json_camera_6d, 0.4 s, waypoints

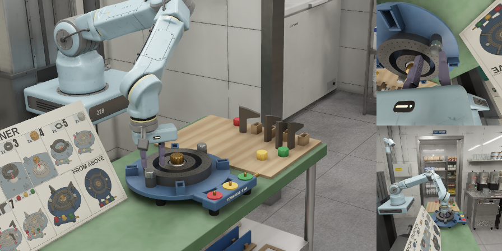R -103 90 1542, 4 93 37, -97 13 -22, 33. Base. Camera 746, -4 -93 -37
{"arm": {"position": [-0.103, 0.090, 1.542], "rotation": [0.256, 0.344, -0.903, -0.966, 0.131, -0.224], "gripper": 0.033}, "base": [0.000, 0.000, 0.000]}

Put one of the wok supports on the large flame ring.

{"arm": {"position": [-0.035, 0.048, 1.592], "rotation": [0.625, 0.268, -0.733, -0.780, 0.258, -0.570], "gripper": 0.019}, "base": [0.000, 0.000, 0.000]}
